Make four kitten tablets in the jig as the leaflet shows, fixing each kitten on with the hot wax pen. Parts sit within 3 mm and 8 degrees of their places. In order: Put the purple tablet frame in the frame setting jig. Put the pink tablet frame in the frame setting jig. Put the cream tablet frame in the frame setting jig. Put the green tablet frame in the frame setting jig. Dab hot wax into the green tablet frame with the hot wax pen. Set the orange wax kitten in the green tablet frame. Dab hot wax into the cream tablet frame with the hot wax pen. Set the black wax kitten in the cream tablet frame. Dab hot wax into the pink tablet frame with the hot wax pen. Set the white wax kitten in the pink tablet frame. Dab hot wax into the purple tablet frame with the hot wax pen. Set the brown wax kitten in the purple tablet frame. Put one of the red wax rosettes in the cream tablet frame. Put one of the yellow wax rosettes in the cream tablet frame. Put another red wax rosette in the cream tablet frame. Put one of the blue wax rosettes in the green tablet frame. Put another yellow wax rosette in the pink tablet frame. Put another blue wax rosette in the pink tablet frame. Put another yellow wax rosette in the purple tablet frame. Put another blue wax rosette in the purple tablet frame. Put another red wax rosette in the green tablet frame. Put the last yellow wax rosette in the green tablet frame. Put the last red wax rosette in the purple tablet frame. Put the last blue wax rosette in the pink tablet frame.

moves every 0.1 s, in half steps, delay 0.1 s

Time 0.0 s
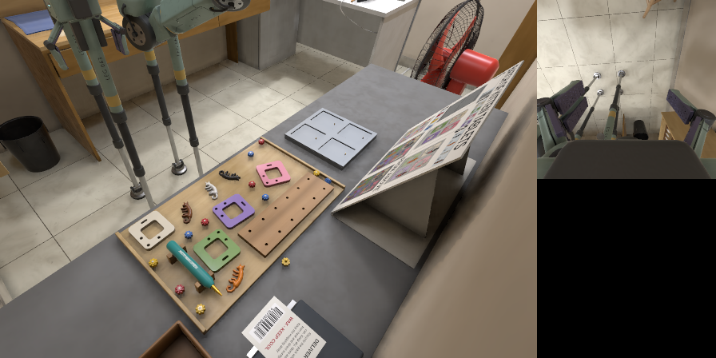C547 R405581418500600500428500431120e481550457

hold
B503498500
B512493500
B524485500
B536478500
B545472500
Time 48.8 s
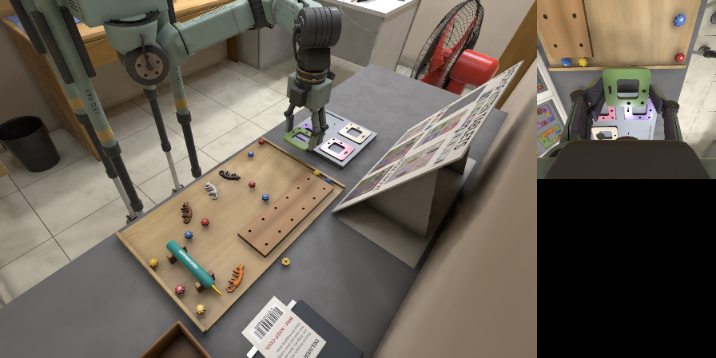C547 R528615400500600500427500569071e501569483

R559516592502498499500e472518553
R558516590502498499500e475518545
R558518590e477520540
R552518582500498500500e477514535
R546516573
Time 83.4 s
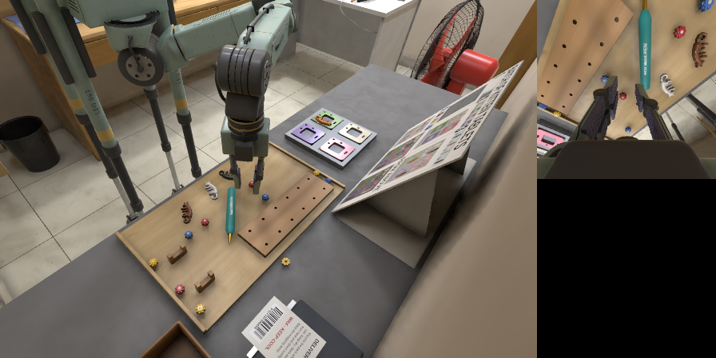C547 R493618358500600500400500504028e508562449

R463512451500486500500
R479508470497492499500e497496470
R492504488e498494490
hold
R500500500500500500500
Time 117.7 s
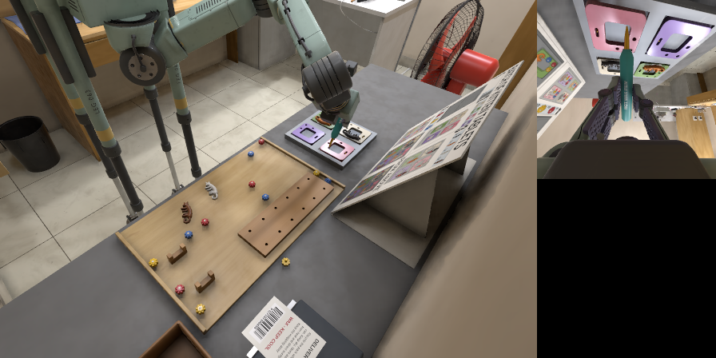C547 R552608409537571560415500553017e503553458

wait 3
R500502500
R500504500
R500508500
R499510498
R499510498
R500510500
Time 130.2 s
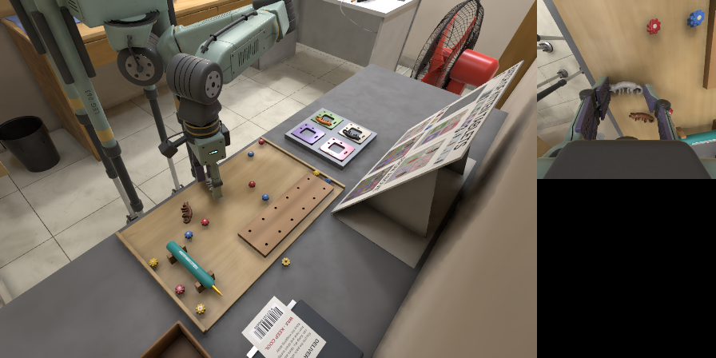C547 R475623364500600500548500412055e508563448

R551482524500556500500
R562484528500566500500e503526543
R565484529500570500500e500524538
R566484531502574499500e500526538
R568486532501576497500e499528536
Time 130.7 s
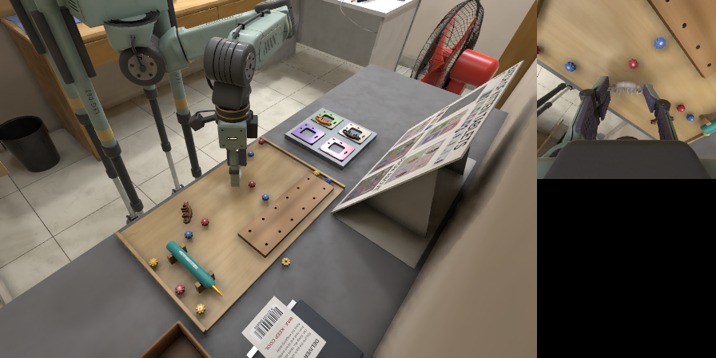C547 R489619371499600500494500400055e509569458

R567488530501574497500e495508536
R567490530500574500500e490494536
R566492531500572500500e489492534
R567494530499574498500e488488530
R565496529499574498500e491494527
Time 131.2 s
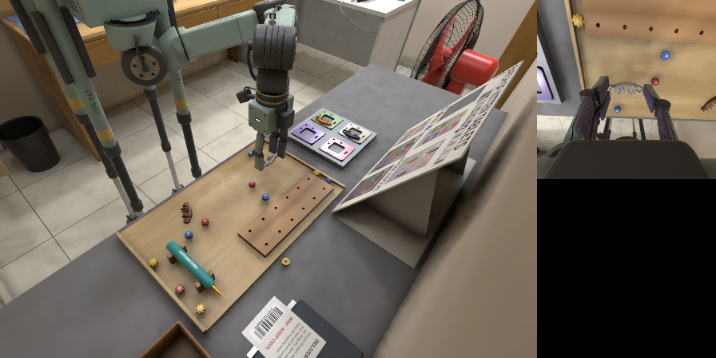C547 R507616379499600500432499426055e508572468

R566498531501574497500e494504520
R567502530501574497500e492494520
R567504530500574500500e493496517
R566504531500574500500e498512514
R566506531499574498500e501520511
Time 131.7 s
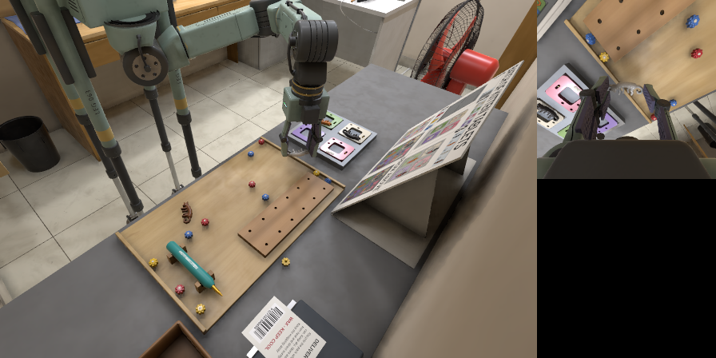C547 R525616387499600500401499486055e505571473

R565508529499574498500e498506510
R565510529501572497500e496494506
R565510529501570497500e498500505
R559512527499566498500e501508502
R545508521499550498500
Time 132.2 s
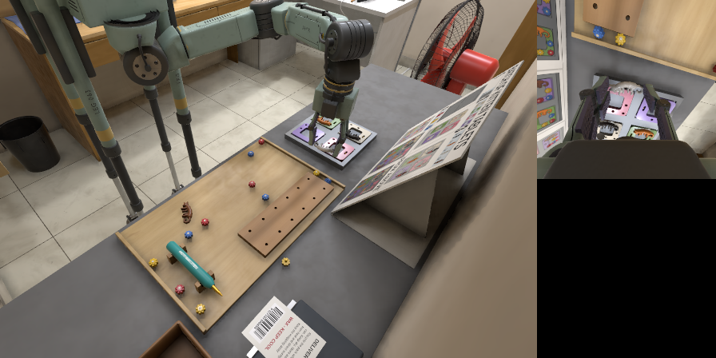C547 R543618395499600500413500549055e505573476

R529504515501534497500
R513502505502516499500
R504502500500506500500
hold
hold
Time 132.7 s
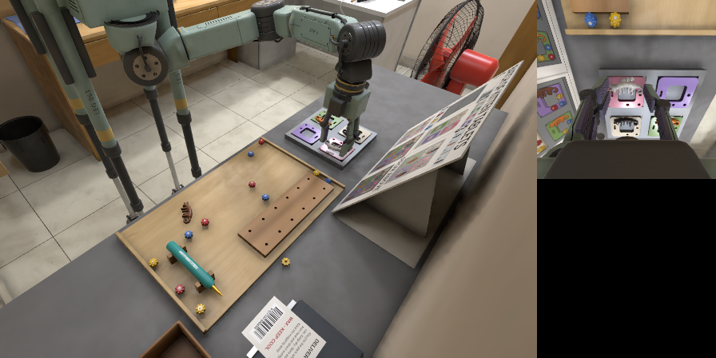C547 R548620397500600500426500567055e505575475

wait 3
R500502500
R500504500
R499508498
R499512498500498500500
R499514498
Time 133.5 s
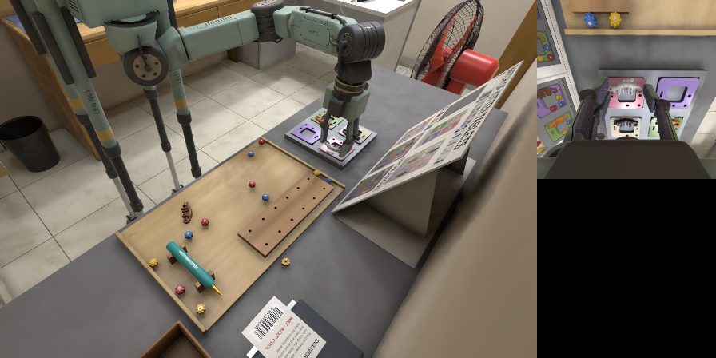C547 R548620397500600500426500567055e506576476

R500512500
R500510500
R500508500
R500506500
hold
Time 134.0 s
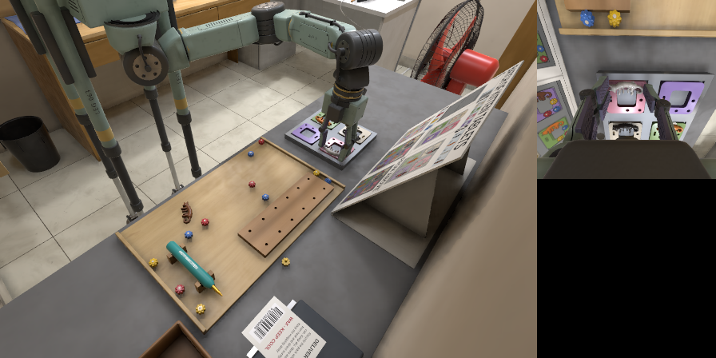C547 R548623397500600500425500566055e506577476

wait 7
R500502500
R500500500
R500498500
R500496500
hold
hold
hold
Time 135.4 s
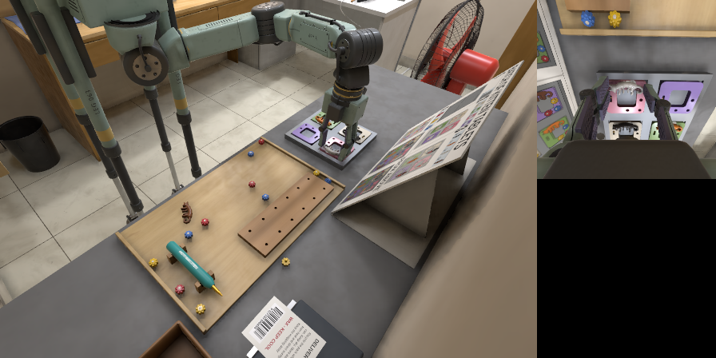C547 R548623397500600500425500566055e506577476

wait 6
R500502500
hold
R500502500
R500502500500500500510
R500502500500500500509
hold
hold
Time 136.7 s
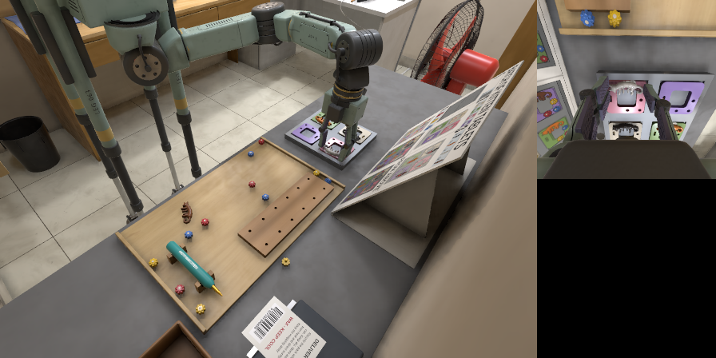C547 R548623397500600500425500566055e506578476

hold
hold
hold
R500496500
R500494500
R500488500
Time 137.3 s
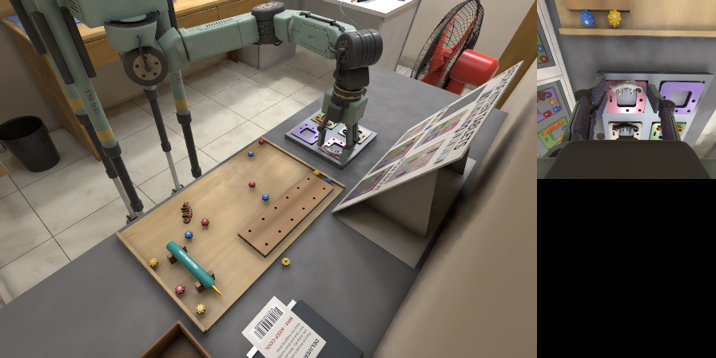C547 R548623397500600500425500566064e506578476

R499484498500498500500
R495482494500496500500
R487482486500492500464e500482491
R469482468500482500500e503480483
R453482452500474500500e507482472
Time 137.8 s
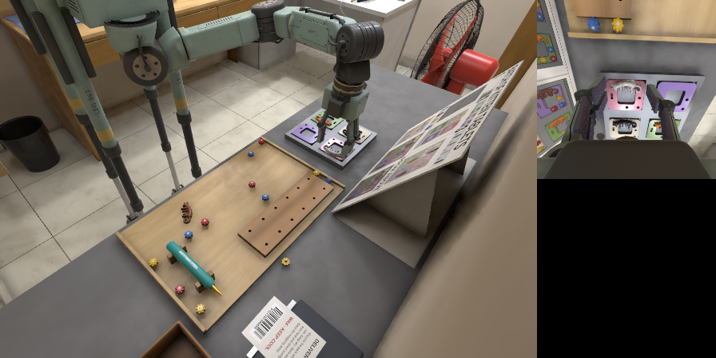C547 R547619396500600500423500564063e506575475

R440482435500466500500e507476463
R433482428500460500500
R428482423500458500500
R428484423501458502500e507476446
R428488423499458503500e505474445
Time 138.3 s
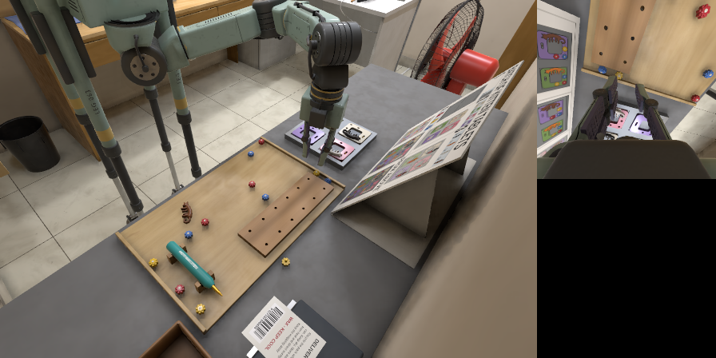C547 R531614379501600500407501536028e508569465

R428490423498458501500e503474441
R429492425500458500500e501478437
R428494423500458500500e499478432
R428498423498458501500e495478429
R428498423498458501500e492480428
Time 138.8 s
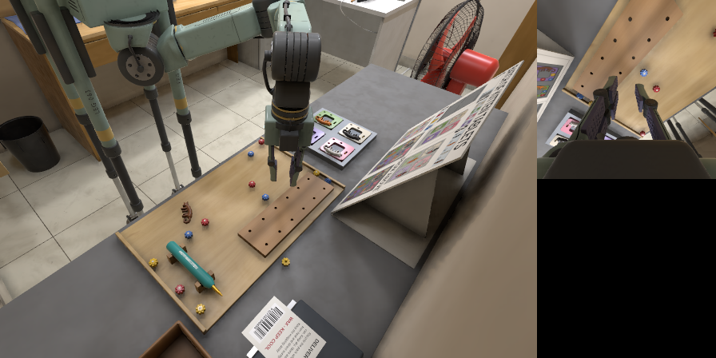C547 R511612358501600501400501498028e508562448

R427502422498456501500e490482423
R428504423500458500500e489490421
R429506425500458500500e492512418
R428510423498458501500e489518417
R428512423498458501500e480508416
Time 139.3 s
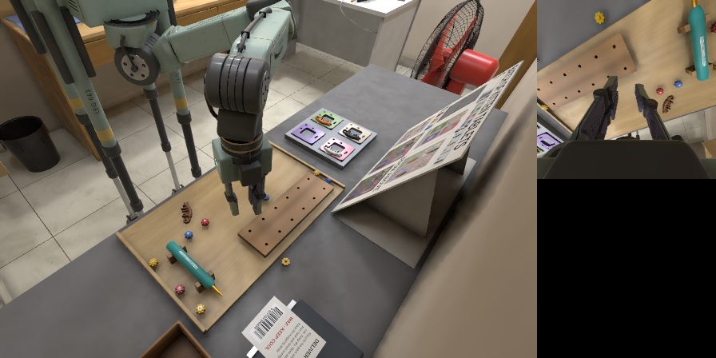C547 R492612338500600501408501460028e506560426

R429512425498460501500e473496420
R433512428498462501500e468494424
R444512438499466498500
R460510457499474498500
R475506474498484501500
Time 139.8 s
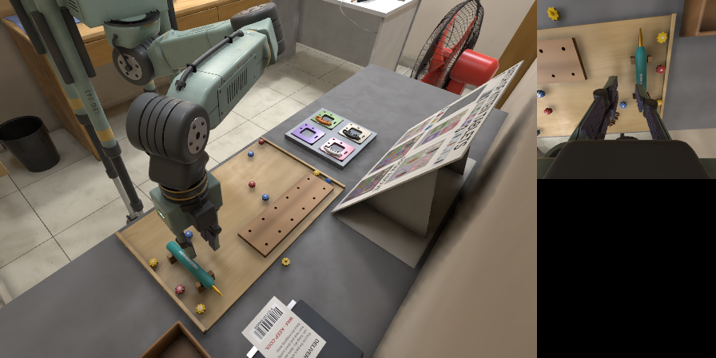C547 R474616319500600501429501430028e498560405

R490504487
R498502496
hold
hold
hold
hold
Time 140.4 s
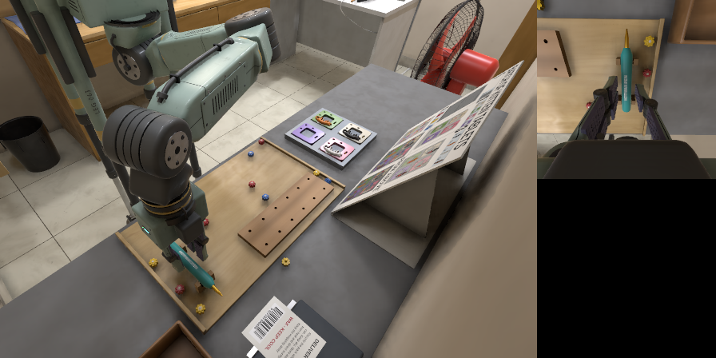C547 R471617315500600500434500425028e497561402

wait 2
R500502500
R500504500
R500508500
R500512500
R500516500
R500518500
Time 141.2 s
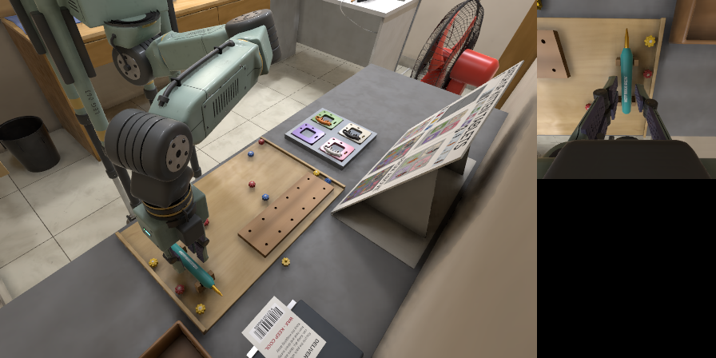C547 R471618315500600500434500425028e497561402

R500520500
R500516500
R500510500
hold
hold
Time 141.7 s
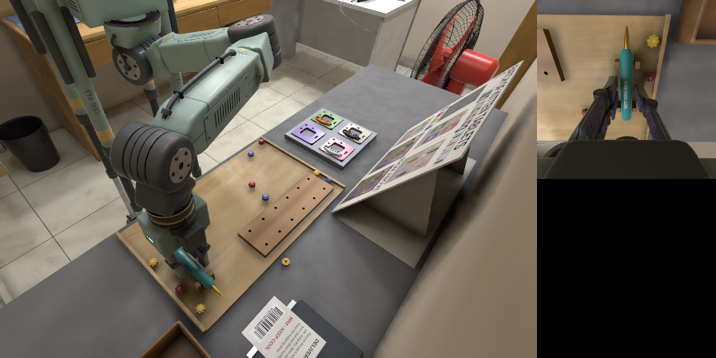C547 R471622315500600500434500425028e498564402

R502500499500500500481
hold
hold
hold
hold
